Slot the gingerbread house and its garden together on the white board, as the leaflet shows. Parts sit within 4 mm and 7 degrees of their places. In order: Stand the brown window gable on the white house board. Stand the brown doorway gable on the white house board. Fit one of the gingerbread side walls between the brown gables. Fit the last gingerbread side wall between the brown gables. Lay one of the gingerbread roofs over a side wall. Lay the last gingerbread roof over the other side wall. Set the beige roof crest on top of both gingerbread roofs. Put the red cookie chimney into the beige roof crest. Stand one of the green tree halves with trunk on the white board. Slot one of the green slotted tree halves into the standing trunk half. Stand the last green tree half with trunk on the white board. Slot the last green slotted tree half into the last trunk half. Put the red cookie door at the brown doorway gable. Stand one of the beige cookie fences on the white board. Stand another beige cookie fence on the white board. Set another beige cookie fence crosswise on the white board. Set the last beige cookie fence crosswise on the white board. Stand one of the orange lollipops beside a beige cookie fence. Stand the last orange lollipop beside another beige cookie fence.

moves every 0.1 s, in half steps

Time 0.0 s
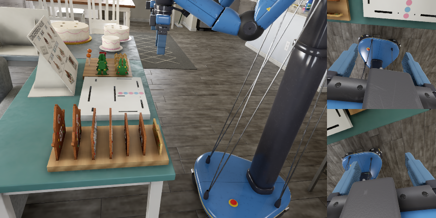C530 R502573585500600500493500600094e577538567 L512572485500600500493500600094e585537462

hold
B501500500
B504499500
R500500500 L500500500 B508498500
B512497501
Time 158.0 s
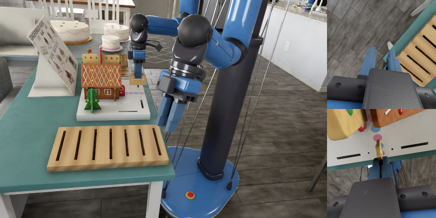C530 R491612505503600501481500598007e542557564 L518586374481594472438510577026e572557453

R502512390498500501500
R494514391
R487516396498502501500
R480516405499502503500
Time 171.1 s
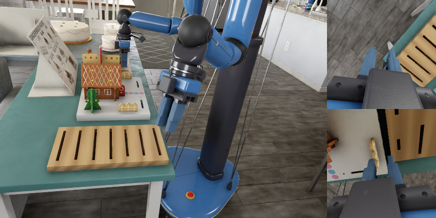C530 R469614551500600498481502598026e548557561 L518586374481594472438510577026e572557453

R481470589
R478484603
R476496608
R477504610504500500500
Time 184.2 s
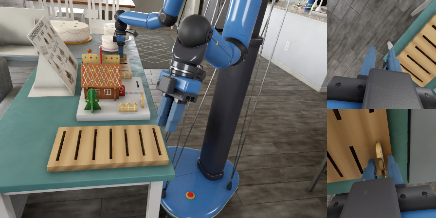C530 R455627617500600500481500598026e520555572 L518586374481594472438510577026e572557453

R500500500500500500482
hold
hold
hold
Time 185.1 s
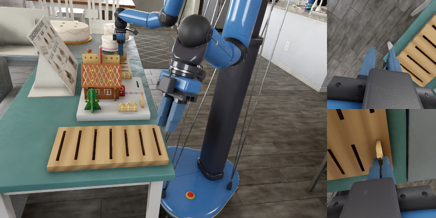C530 R455623617500600500481500598007e520555572 L518586374481594472438510577026e572557453

R503450497500498500500
R504450483500488500500
R508456467499476498500
R514462449499468498500
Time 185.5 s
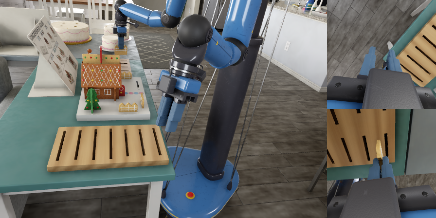C530 R456613612500600500469500595007e523556570 L518586374481594472438510577026e572557453

R519466439500464500500
R521470427499462498500
R524474420499460498500
R527480414499460498500
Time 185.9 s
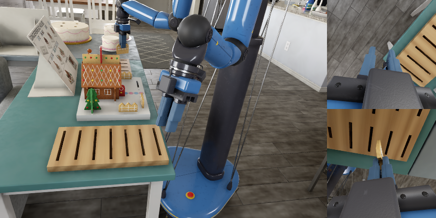C530 R461606595501600501443500582007e532557563 L518586374481594472438510577026e572557453

R529484409499462498500
R532488406497462499500
R534492405497460499500
R536496406498460501500
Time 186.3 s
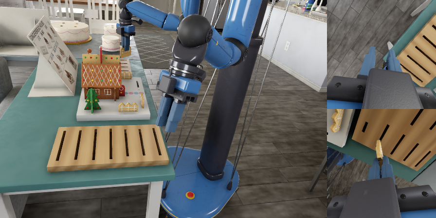C530 R468604575501600501421501561007e543558558 L518586374481594472438510577026e572557453

R539500407498462501500
R540506411498462501500
R542512415497462499500
R541520419497462499500
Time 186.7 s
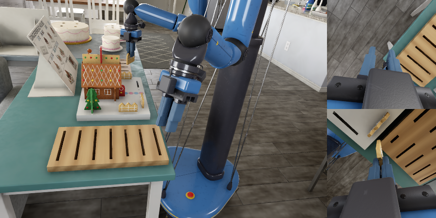C530 R477605555501600501407501536007e555556560 L518586374481594472438510577026e572557453

R538526423498462501500
R534532429498462501500
R532538434498462501500
R528540440498460501500
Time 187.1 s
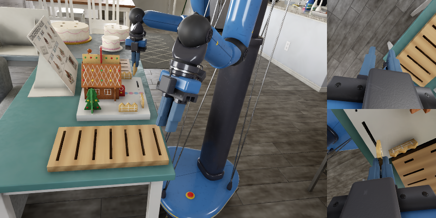C530 R484612542500600501401500510007e560555567 L518586374481594472438510577026e572557453

R523540448497462499500
R516536459497466499500
R512528470498472501500
R507518484498484501500
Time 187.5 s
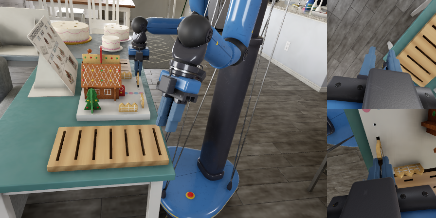C530 R488620532500600500402500483007e558555571 L518586374481594472438510577026e572557453

R502510495
hold
hold
R500500500
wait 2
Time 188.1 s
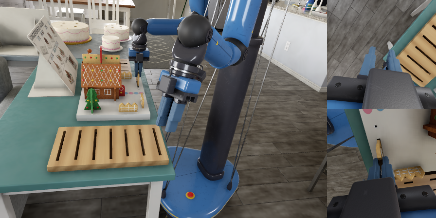C530 R489621532500600500402500482007e558555571 L518586374481594472438510577026e572557453

R500504500
R500508500
R500506500
R500506500
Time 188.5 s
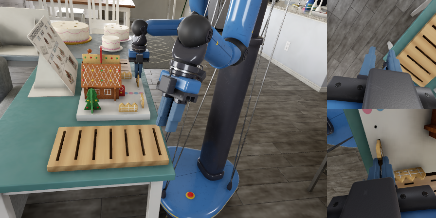C530 R489622532500600500402500482007e558555571 L518586374481594472438510577026e572557453

R500506500
R500504500
R500504500
R500506500
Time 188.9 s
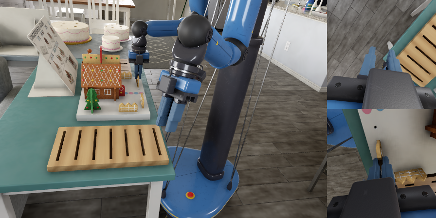C530 R489623532500600500402500482007e558555571 L518586374481594472438510577026e572557453

R500508500
R500510500
R500510500
R500510500
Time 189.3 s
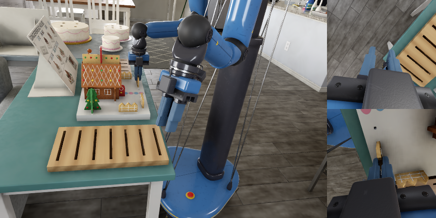C530 R488626532500600500402500482007e557555570 L518586374481594472438510577026e572557453

R500510500
R500508500
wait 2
R501500502500500500519
hold
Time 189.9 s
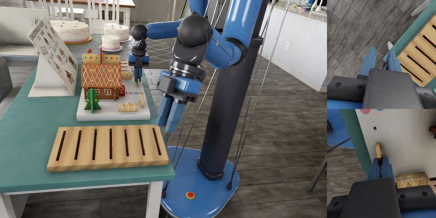C530 R489627532500600500402500482007e557555570 L518586374481594472438510577026e572557453

hold
hold
hold
hold
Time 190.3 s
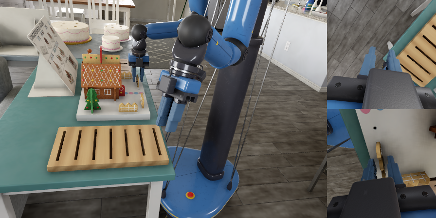C530 R489627532500600500402500482026e557555570 L518586374481594472438510577026e572557453

R500496500500502500518
R500476500500512500500
R501456502500524500500
R495452509500532500500
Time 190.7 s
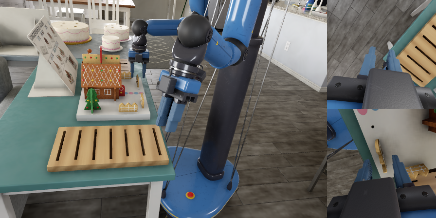C530 R489622532500600500400500491044e558555571 L518586374481594472438510577026e572557453

R486454518499536498500
R470460529499538498500
R456468536502538499500
R444476543502540499500
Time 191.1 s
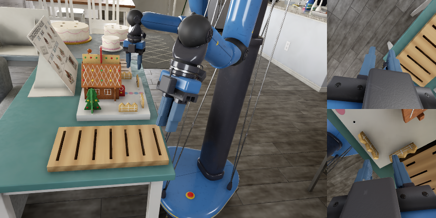C530 R481612539501600499403501524044e557555567 L518586374481594472438510577026e572557453

R433480548500540500500
R426484553501538502500
R421488557503538501500
R416492559503538501500
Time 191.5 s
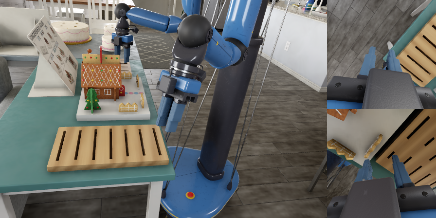C530 R464609551500600499414501552044e545557561 L518586374481594472438510577026e572557453

R411494558503538501500
R409496559502538499500
R410498561500538500500
R411500558501538502500
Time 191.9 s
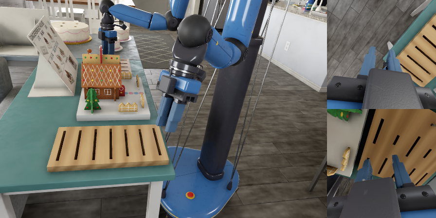C530 R444609564500600499433501575044e526557560 L518586374481594472438510577026e572557453

R415502557503538501500
R418502554503538501500
R423502550501538502500
R429504545501538502500
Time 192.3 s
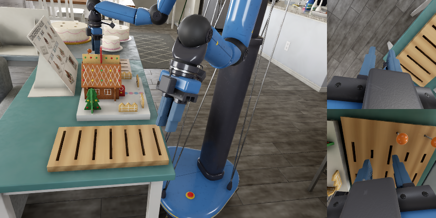C530 R427610576500600500458500591044e508552564 L518586374481594472438510577026e572557453

R438506539500538500500
R450506530500534500500
R462504523501528502500
R479504512501516502500
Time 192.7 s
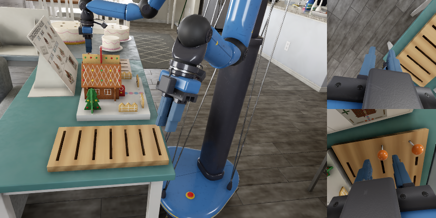C530 R416611583500600500481500598044e495547568 L517586374481594472438510577026e572557453

R495504504
hold
hold
R500500500
hold
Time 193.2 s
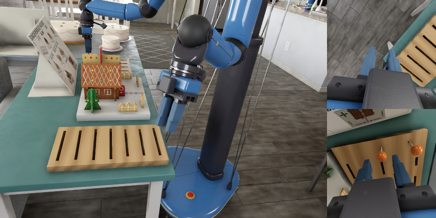C530 R416612583500600500481500598044e495546568 L518586374481594472438510577026e572557453

R500502500
R500514500
R499528498
R499534498
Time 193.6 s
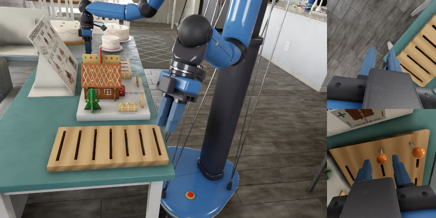C530 R416615583500600500481500598044e494546568 L518586374481594472438510577026e572557453

R500532500
R500522500
R500510500
hold
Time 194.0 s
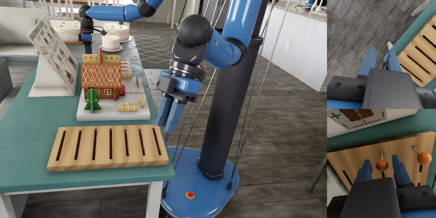C530 R416620583500600500481500598044e493545568 L518586374481594472438510577026e572557453

R500500500
R500500500500500500496
hold
hold
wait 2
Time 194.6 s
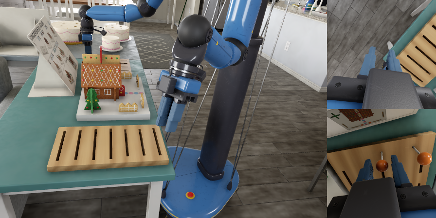C530 R416620583500600500481500598040e493545568 L518586374481594472438510577026e572557453

R500500500500500500496
hold
R500498500500500500496
hold
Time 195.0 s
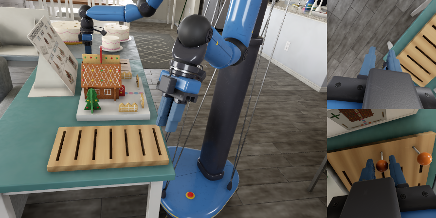C530 R416620583500600500481500598032e493545568 L518586374481594472438510577026e572557453

R501500502500500500496
hold
R500500500500500500496
hold
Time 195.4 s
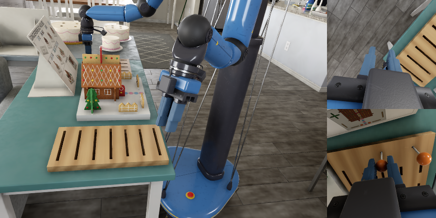C530 R416621583500600500481500598025e493545568 L518586374481594472438510577026e572557453

R502498499500500500496
hold
R500500500500500500496
hold
hold
